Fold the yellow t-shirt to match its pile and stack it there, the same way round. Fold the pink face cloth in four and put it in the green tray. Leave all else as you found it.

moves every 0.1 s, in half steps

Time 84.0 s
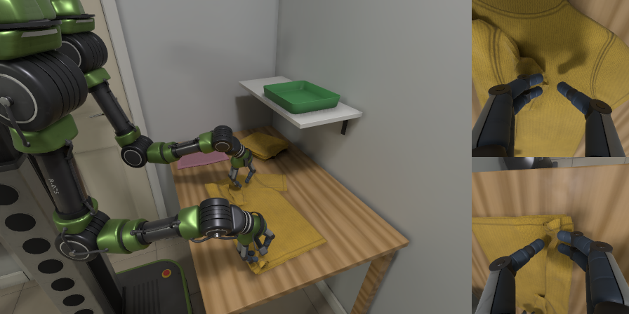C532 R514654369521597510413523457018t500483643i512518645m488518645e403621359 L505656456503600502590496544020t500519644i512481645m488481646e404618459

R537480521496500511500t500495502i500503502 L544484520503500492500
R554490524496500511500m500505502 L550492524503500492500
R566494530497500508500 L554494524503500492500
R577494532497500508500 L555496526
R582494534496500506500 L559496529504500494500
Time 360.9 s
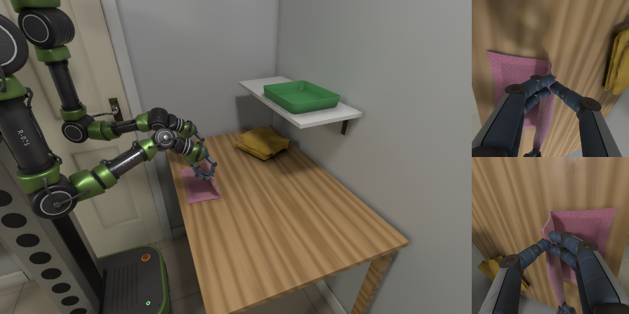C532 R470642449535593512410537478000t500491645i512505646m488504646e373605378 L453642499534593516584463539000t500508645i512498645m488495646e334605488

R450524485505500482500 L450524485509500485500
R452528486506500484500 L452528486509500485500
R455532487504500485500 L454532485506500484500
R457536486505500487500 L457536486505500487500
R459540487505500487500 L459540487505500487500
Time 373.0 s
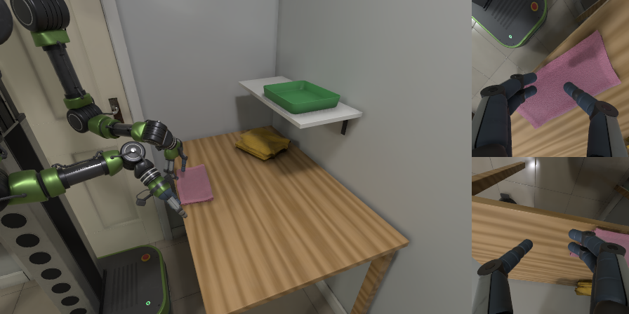C532 R449647407537592514446510584056t500463646i512536646m488536647e351586362 L437651468503600502545497589041t500530645i512471646m488471646e348592485

R509498466525542487500 L525502472500476500500
R506500473527542486500 L525502472500476500500
R504500479527540488500 L523504473500474500500
R502502484530540489500 L522504471500474500500
R500502485530538489500 L524504470500474500500
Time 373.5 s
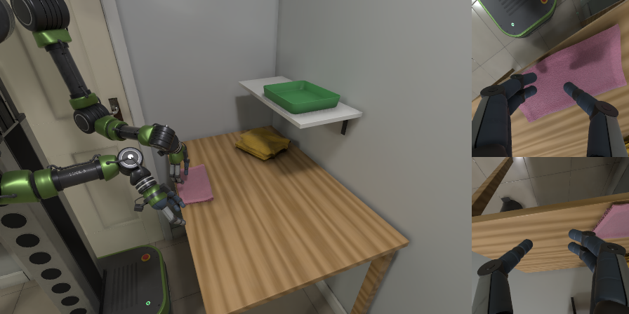C532 R451647401550585518473495596056t500463646i512536646m488536647e346584363 L442652462502600503528496596041t500530645i512471646m488471646e358591480

R499502487532538488500 L526502469500472500500
R499502487535536489500 L526504469502472499500
R499504487537534490500 L525504467502472499500
R497504488537532490500 L525504467502472499500
R498506490539530489500 L527504466500472500500
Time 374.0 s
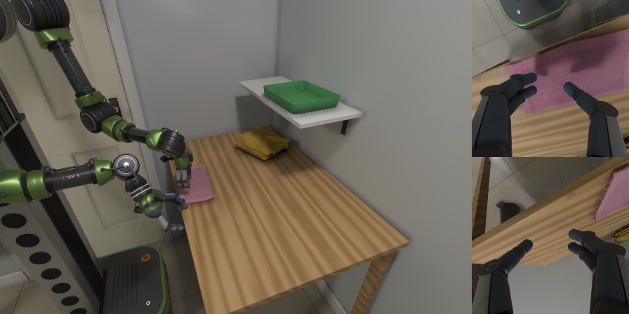C532 R452648399561576524497472596056t500463646i512536646m488536647e341583365 L447653455502600504509495600041t500530645i512471646m488471646e369588474

R496506491540530491500 L526504469500472500500
R496506491542528492500 L526506469500474500500
R495506493542526492500 L524506470500476500500
R495506493545524493500 L523506473500478500500
R493506494545524493500 L519506474500480500500
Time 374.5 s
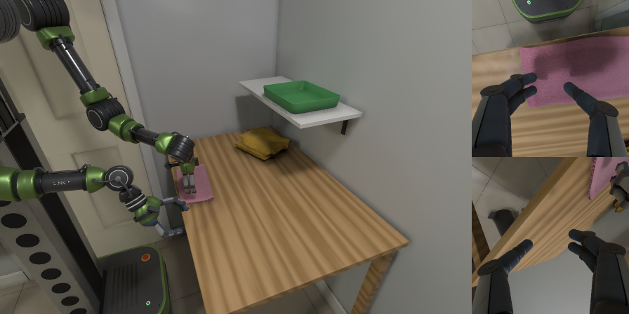C532 R451649397570564531513445582056t500463646i512536646m488536647e335581370 L453655449501600505490495599042t500530645i512471646m488471646e380582468

R494506496544522496500 L515506478500482500500
R496504500533516496500 L512506482500486500500
R496502500521508497500 L507504490500490500500
hold
hold
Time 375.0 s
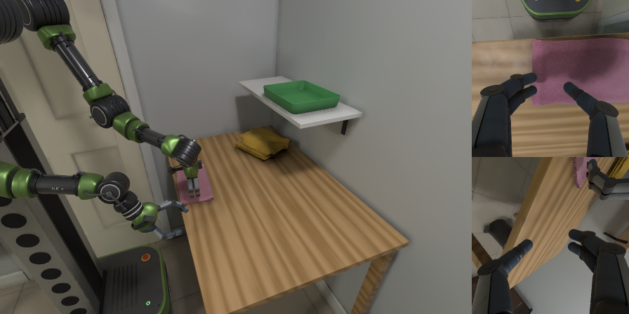C532 R451650397575554537520428566056t500463646i512536646m488536647e331579377 L456656445500600506481495598042t500530645i512471646m488471646e386578464

R496498502500500500500
hold
hold
hold
L499504498
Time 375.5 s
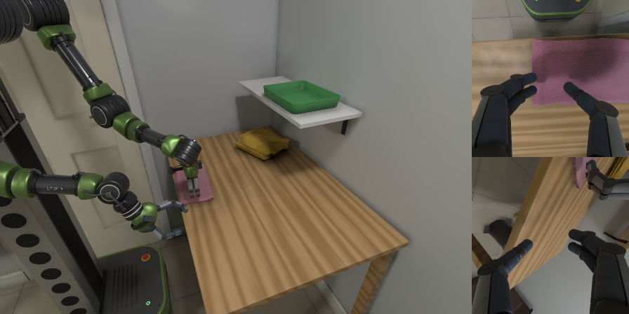C532 R451650397575554537520428566056t500463646i512536646m488536647e331579377 L456656445500600505480495598042t500530645i512471646m488471646e386578464

L500510496
L502518495
L503522492
L503526492499500503500
L505528491
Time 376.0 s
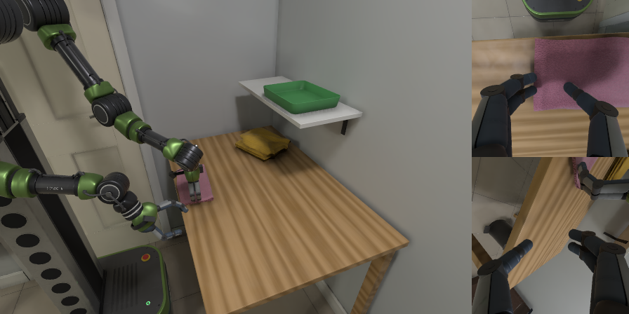C532 R451650397575554537520428566056t500463646i512536646m488536647e331579377 L457660444499600505480495598042t500530645i512471646m488471646e389576462

L504524494
L502518495
hold
L497504499
hold
hold
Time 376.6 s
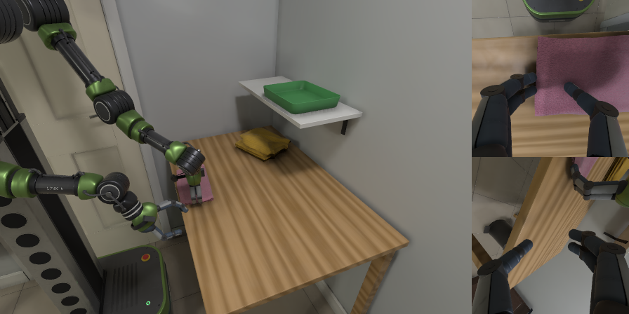C532 R451650397575554537520428566056t500463646i512536646m488536647e331579377 L457664443499600505480495598042t500530645i512471646m488471646e392573460

L497500503t500496500i500503500m500503500
L498500505t500495500i500504500m500504500
L497502508t500495500m500504500
L497502508t500495500i500504501m500504501
L495502509t500495500i500504501m500504501
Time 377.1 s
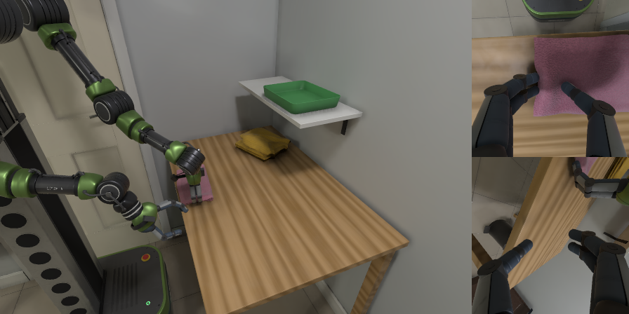C532 R451650397575554537520428566056t500463646i512536646m488536647e331579377 L457664444499600505480495598033t500525646i512475647m488476647e392573461

L495500509t500495500i500504500m500505500
L496502511t500495500i500506500m500506500
L496502511t500495500i500506500m500506500
L496502511t500495500i500505500m500506500
L496502511t500495500i500506500m500506500
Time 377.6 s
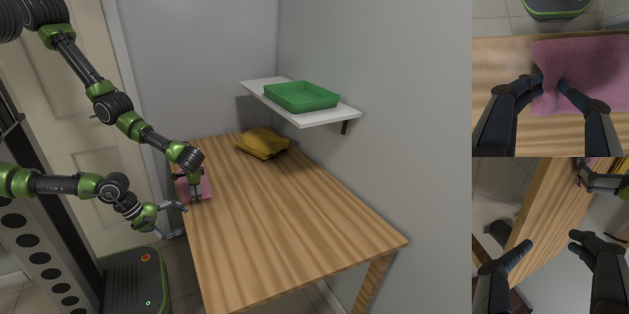C532 R451650397575554537520428566056t500463646i512536646m488536647e331579377 L457664445499600505480495598020t500519646i512482647m488483647e391575462

L496502511t500495500i500506500m500506500
L496502511t500495500i500506500m500507500
L496502511t500495500i500507499m500508499
L496502511t500499499i500507499m500509498
L496504511i500507499m500504498
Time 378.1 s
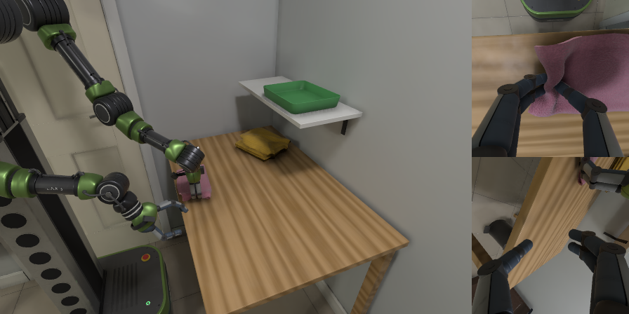C532 R451650397575554537520428566056t500463646i512536646m488536647e331579377 L457663447499600505480495598012t500516646i512489647m488487648e390576463

L496504511i500506499
L495502509t500500501i500506499
Lt500501501i500506500
Li500506499
Li500507499
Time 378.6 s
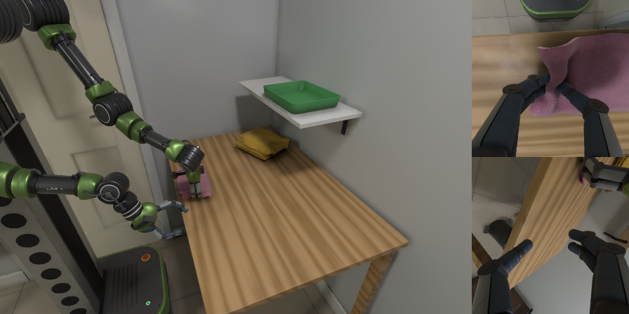C532 R451650397575554537520428566056t500463646i512536646m488536647e331579377 L457663448499600505480495598012t500519646i512493648m488486648e389576464

Lt500492497i500508496m500508497
Lt500476489i500519490m500519491
Lt500464478i500528482m500529484
Lt500463475i500531480m500529483
Lt500464476m500527484
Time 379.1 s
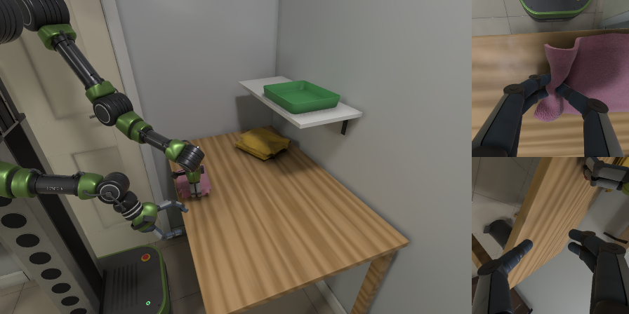C532 R451650397575554537520428566056t500463646i512536646m488536647e331579377 L456664448499600505480495598003t500514644i512495646m488493645e389576464

Lm500526485
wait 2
L497496503
L496490506497500499500
L495482509496500500500
L495476513493500499500
L493468518492500497500
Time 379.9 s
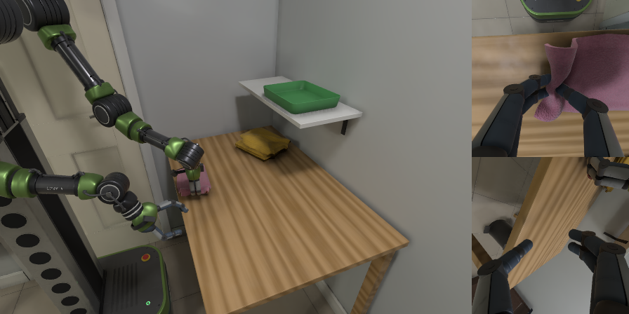C532 R451650397575554537520428566056t500463646i512536646m488536647e331579377 L456662449499600503480497598003t500514644i512495646m488493645e387578466

L493462523490498498500
L492458526489498496500t500465477
R498498501 L490458526488498497500
L491460528488496497500
L489462531486496497500
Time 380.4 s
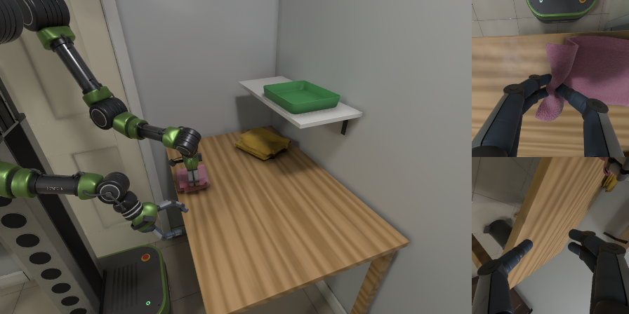C532 R451650397575554537520428566056t500463646i512536646m488536647e331579377 L455654454501600495479505598003t500514644i512495646m488493645e379583472

L490462533486496497500
L489464535486496497500
L486468539488496497500
L485474541488496497500
L486478543485498496500
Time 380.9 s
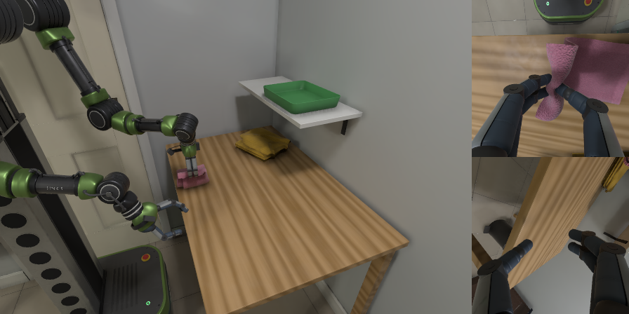C532 R451650397575554537520428566056t500463646i512536646m488536647e331579377 L453647461504599486476515596003t500514644i512495647m488493645e373587478

L485484541486498497500
L489488531
hold
hold
hold
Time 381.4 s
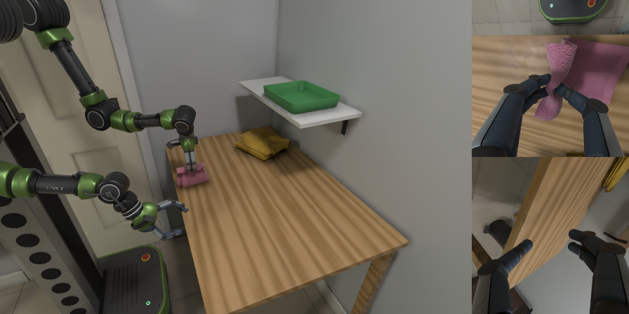C532 R451650397575554537520428566056t500463646i512536646m488536647e331579377 L451645466505598479475521595003t500514643i512495647m488493645e369588481

hold
L494496516497500497500
L489494531492498497500
L485498546487498495500
L483502547485496496500
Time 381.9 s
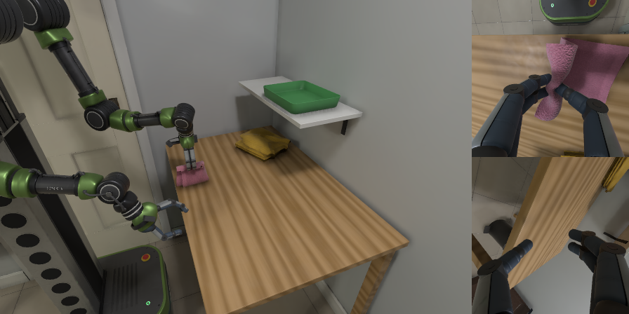C532 R451650397575554537520428566056t500463646i512536646m488536647e331579377 L450644470506597476475525594003t500514643i512495647m488493645e366589483

L483508547485496496500
L484512544488496497500
L484518544488496497500
L484522542488496497500m500527484
L485524541489496496500
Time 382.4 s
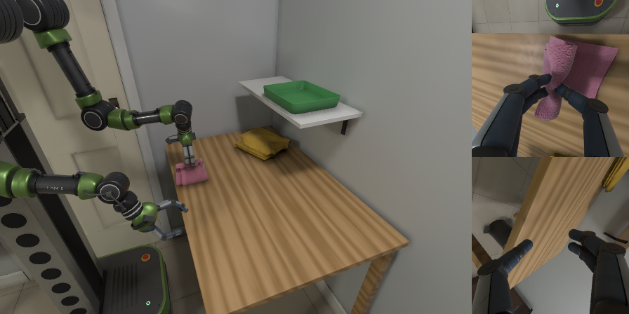C532 R451650397575554537520428566056t500463646i512536646m488536647e331579377 L447647479510594467473534590003t500513643i512495647m488493645e361591487

L485524540489496496500
L487524536491496495500
L489522529492496497500
L492518521494498496500
L493514514
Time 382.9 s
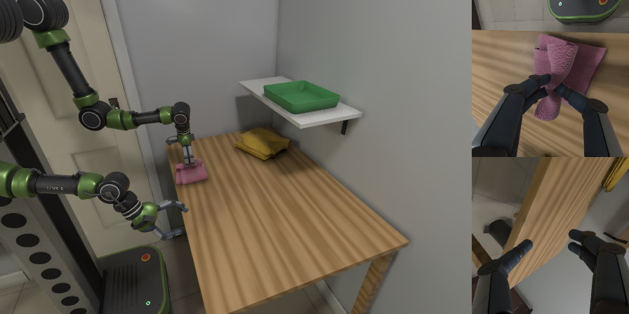C532 R451650397575554537520428566056t500463646i512536646m488536647e331579377 L445652486513591461472541587003t500513643i512495647m488492645e357591488

L497508508497500499500
hold
hold
hold
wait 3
L499500503497502499500
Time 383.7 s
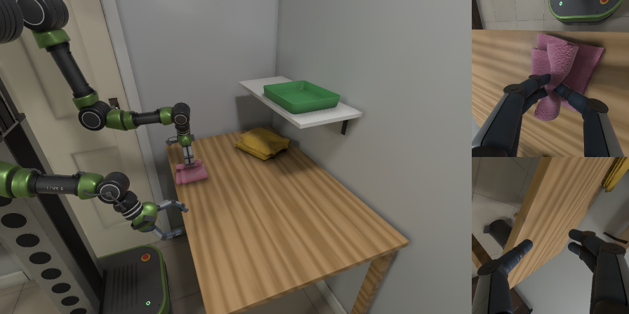C532 R451650397575554537520428566056t500463646i512536646m488536647e331579377 L445653487513591460472542586003t500513643i512495647m488492645e356591489

L501502506497504499500
L503506512495508498500
L505508515492510497500
L504512518492510497500
L502514519492508497500
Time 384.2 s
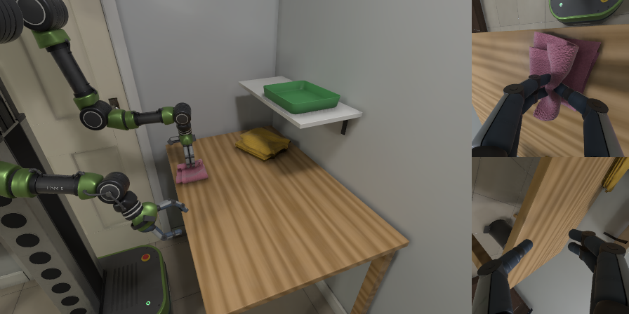C532 R451650397575554537520428566056t500463646i512536646m488536647e331579377 L446654489512589456477546586003t500513643i512495647m488492646e357591489

L499516518493506499500
L498518516493504499500
L497516512
L497514508497502499500
hold
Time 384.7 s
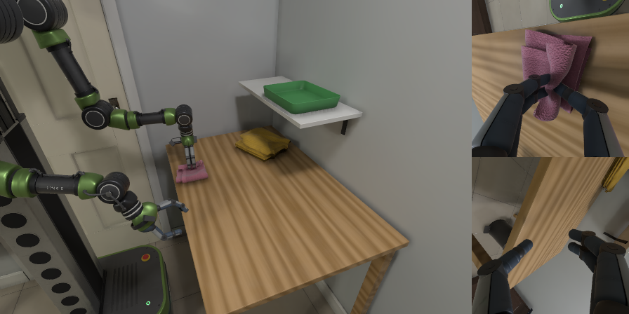C532 R451650397575554537520428566056t500463646i512536646m488536647e331579377 L446658492511587452480550584002t500513643i512494647m488492646e358591490

hold
L498500501
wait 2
L498496501t500471483i500526484m500522487
L497492499502498499500t500494497i500501496m500499498
L496490500t500523503i500471501m500472502
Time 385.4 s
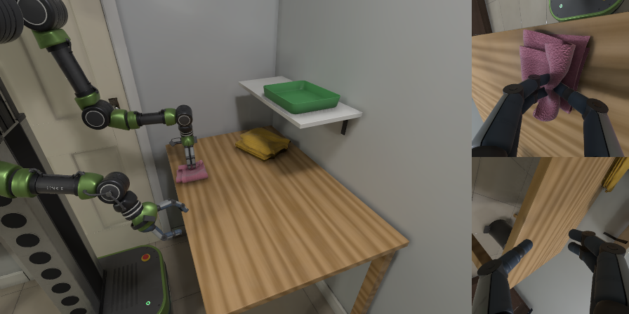C532 R451650397575554537520428566056t500463646i512536646m488536647e331579377 L446658492511587452480549585004t500513643i512493647m488491646e358591490

L496488500504498500500t500534503i500463500m500465501
L496490500505498502500t500537502i500462499m500464500
L497490499507498501500t500519500i500480498m500481499
L497490499507498501500t500505499i500492499m500493499
L496492502507498501500i500499500
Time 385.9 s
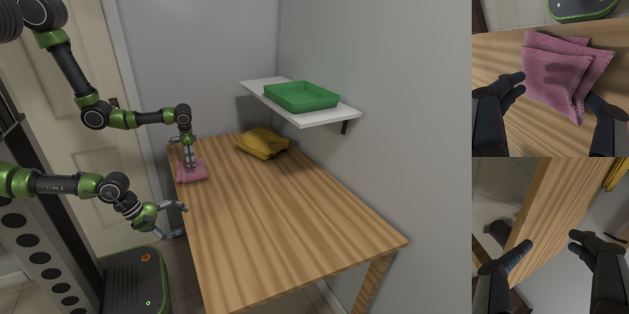C532 R451650397575554537520428566056t500463646i512536646m488536647e331579377 L445656492512589455478546586078t500549646i512454646m488453647e357591490

L496492502505500502500m500501500
L496494502505500502500
L497492499505500502500
L497494499507498501500
L497494499507498501500
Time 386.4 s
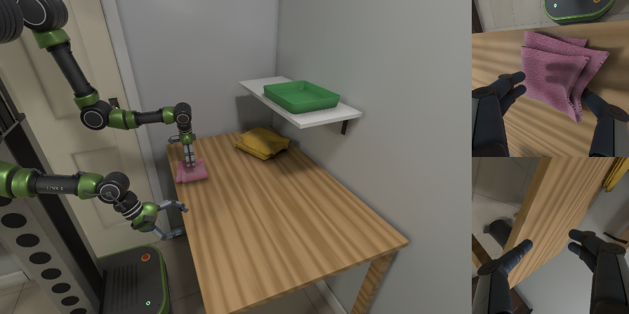C532 R451650397575554537520428566056t500463646i512536646m488536647e331579377 L445655492510591459477542588077t500547645i512454647m488454647e357591490

L498496501507498501500
L498496501505500502500
L498494501505500502500
L496494500507500501500
hold
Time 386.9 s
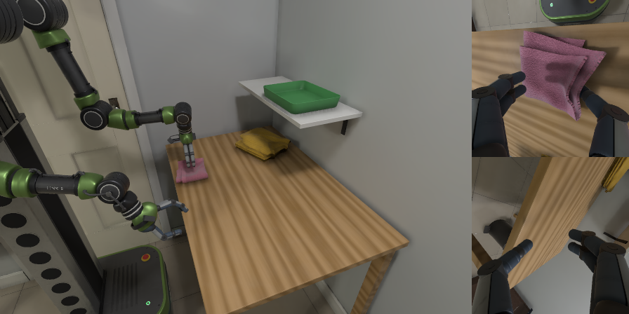C532 R451650397575554537520428566056t500463646i512536646m488536647e331579377 L445654493510593463476538589077t500547645i512454647m488454647e358591489

L496496500507500501500
hold
L498496501
L500498500503498501500
hold
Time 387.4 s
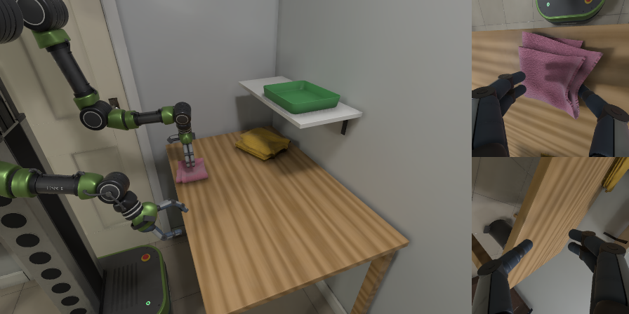C532 R451650397575554537520428566056t500463646i512536646m488536647e331579377 L444654493509594467476535591077t500547645i512454647m488454647e358591489

hold
L497498499
hold
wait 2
R497500508492496501500t500504500i500496500m500495500 L497498503
R494498516486494502500t500505500i500495500 L497496508502500499500
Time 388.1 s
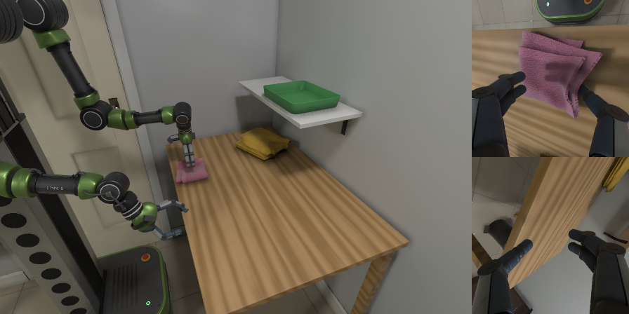C532 R451650397575555537520428567054t500464646i512536646m488535647e331579377 L444653493509594467475534591077t500547645i512454647m488454647e358591489

R489498529 L495494513504500500500
R486498537493496499500t500509498i500494499m500493498 L496492515505500502500
R480500548499496498500t500501500i500499500m500499500 L495492518507500501500
R477502556m500501500 L497490519510500502500
R473502564504498498500i500501501 L497490519510500502500
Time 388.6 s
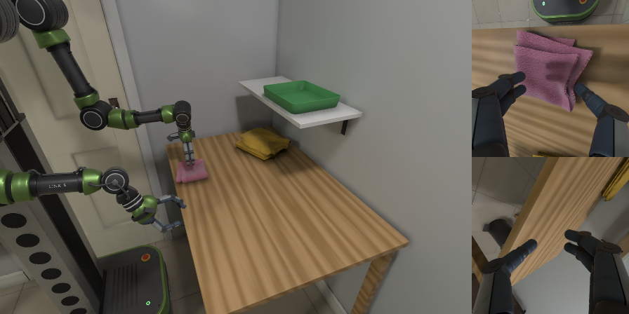C532 R448650405574557536517432571043t500470645i512531646m488530647e335579364 L444652496508595471475530592077t500547645i512454647m488454647e358591489

R472504567505498498500 L500492515510500502500
R472504567507500497500 L502492510510500502500
R472504567507500497500 L504494505510500502500
R472504567510500498500 L506494499512500503500
R472506567512502497500 L507494497512500503500
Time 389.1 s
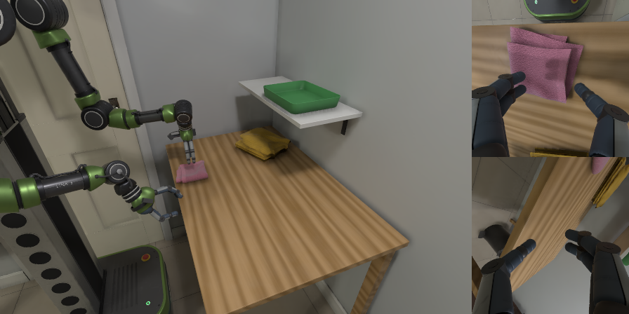C532 R443651419575554538516429568045t500468646i512531647m488531647e347581350 L444651498506597478474523594077t500547645i512454647m488454647e359591489

R470508566516504497500 L510494493512500503500
R470508566519506498500 L512496493512500501500
R470508566521506497500 L513496490510500502500
R470508566522506499500 L513496490510500502500
R470510566522506499500 L513496490510500502500
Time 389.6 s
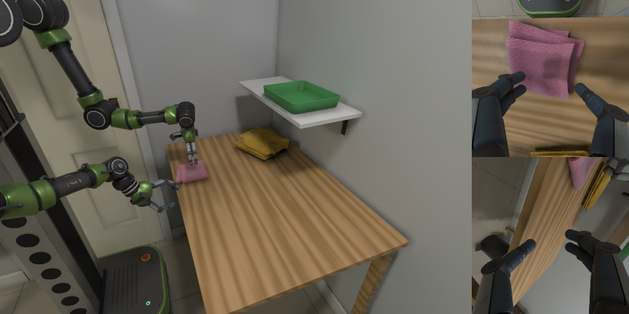C532 R437652432578547542517420558045t500468646i512531647m488531647e360583347 L447650497504599486474515595077t500547645i512454647m488454647e363590488

R470510566522506499500 L511498491510500502500
R470512566522506499500 L511498491510500502500
R470512566522506499500 L511498491508500503500
R470512566522506499500 L509498492507500501500
R470512566519506498500 L509500492505500502500
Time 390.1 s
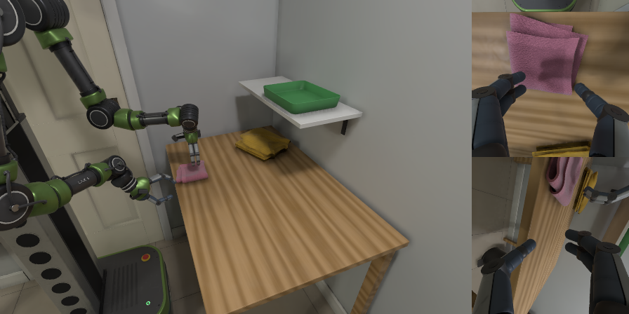C532 R431655446580540545519412544045t500468646i512531647m488531647e371586351 L450650495502600492474508596077t500547645i512454647m488454647e367589487

R470514566519506498500 L508500494504500500500
R470514566520506500500 L508502494504500500500
R472516565520506500500 L508502494504500500500
R472516565518506501500 L508504492505500502500
R472516565518504501500 L508504492
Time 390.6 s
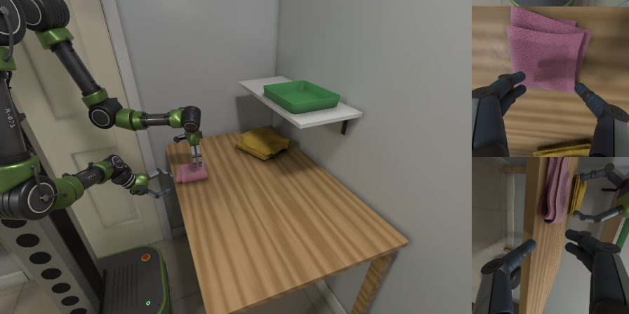C532 R426658459583533546520407531045t500468646i512531647m488531647e377589360 L452651494501600496474504596077t500547645i512454647m488454647e370588486

R472516565520504500500 L509506492504500500500
R473516564520504500500 L511508491504500500500
R475518563518504501500 L512510488504500500500
R482516558516504502500 L511512486505500502500
R492514552514504503500 L510514487
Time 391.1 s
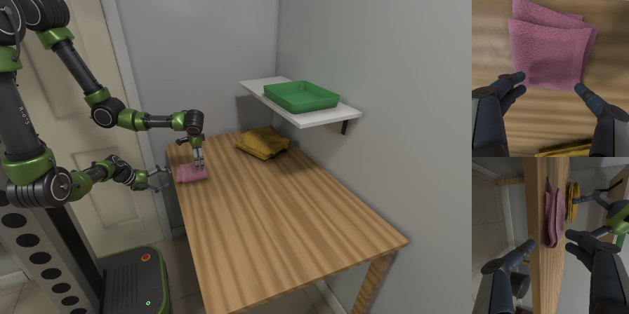C532 R421661473584527547521404518045t500468646i512531647m488531647e379592372 L454653492500600499473501596077t500547645i512454647m488454647e373587484

R502510539 L510514489
R506506528505502502500 L507512490
R506504515503500501500
L500502496
R501500502
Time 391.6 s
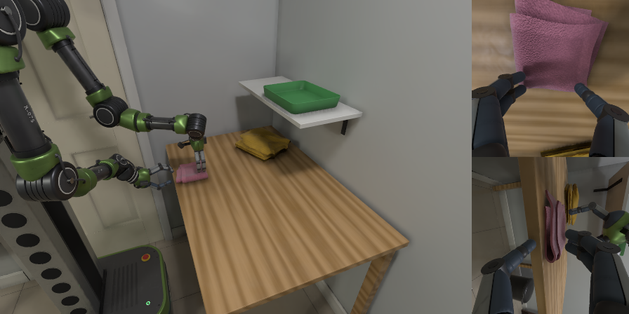C532 R421663479584526547523403513045t500468646i512531647m488531647e379592378 L456655490500600500473500596077t500547645i512454647m488454647e376586484

hold
hold
L500504500
R500498500 L497508499
R503498501 L496516500
R505498502 L493520499
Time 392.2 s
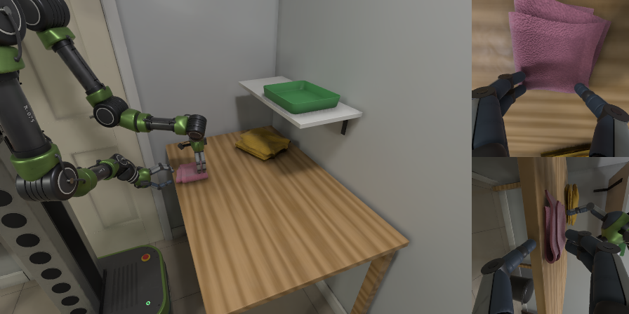C532 R422663479584526547523403513045t500468646i512531647m488531647e379592378 L456657490500600500474500596077t500547645i512454647m488454647e376586484

R505498502 L493524499
R505500502 L495524498
R505500502 L495520498
L495516498
hold
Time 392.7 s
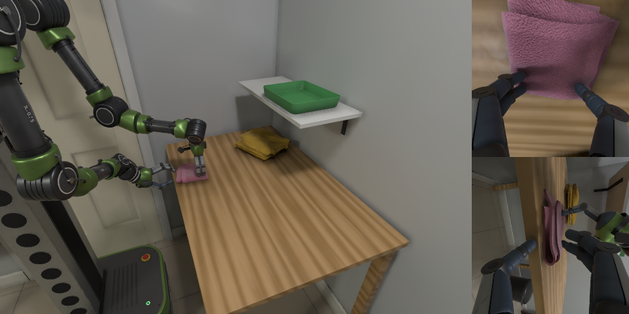C532 R423663479584526547523403513045t500468646i512531647m488531647e378592378 L455661490500600500473500596077t500547645i512453647m488454647e376586483

Li500501500
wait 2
L493502499
L488502497
L481502495t500499501
L475502493
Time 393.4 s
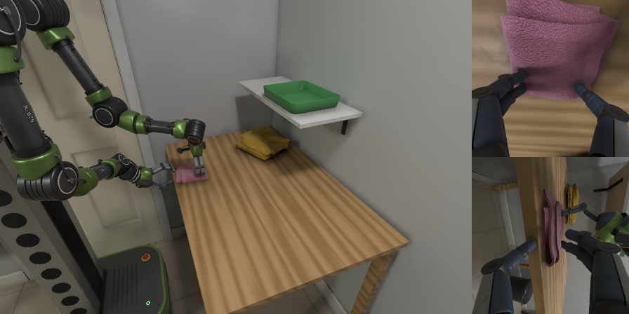C532 R423663479584526547523403513045t500468646i512531647m488531647e378592378 L454661489500600499473501596076t500547645i512454646m488454646e375586483

L470502491
L467502490
L467502490
L468502492
L470502491i500501501
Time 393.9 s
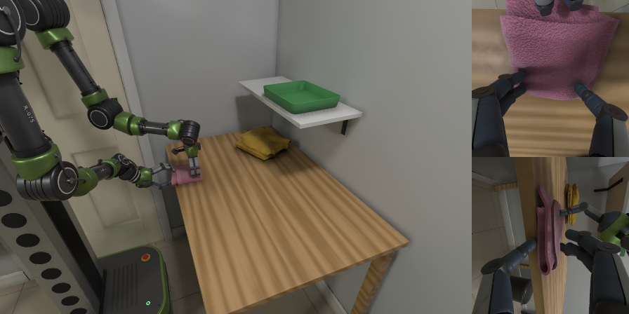C532 R423663479584526547523403513045t500468646i512531647m488531647e378592378 L449661488500600500473501596076t500547646i512454646m488454646e369588484

L468502492t500501500
L467502490
L467502490t500501499
L467502490
L470502491
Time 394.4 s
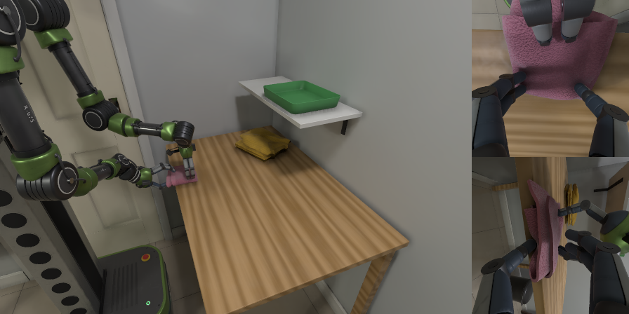C532 R423663479584526547523403513045t500468646i512531647m488531647e378592378 L443661486500600500473500596076t500547645i512454647m488454646e364590484

L473502492
L478502494
L485502496i500500499
L490502498
Lt500499501
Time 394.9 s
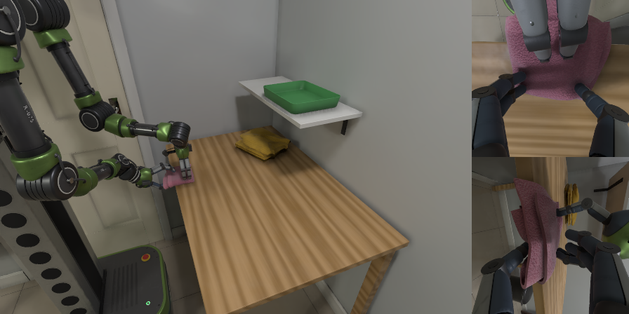C532 R423663479584526547523403513045t500468646i512531647m488531647e378592378 L440661485500600500473501596076t500548645i512454646m488454646e361591484

hold
hold
R497500499t500505500i500495500m500495500
R497502499 Li500500501
R497504499t500505500i500495500m500495500
R497506499t500505500i500495500m500495500 Lm500499501
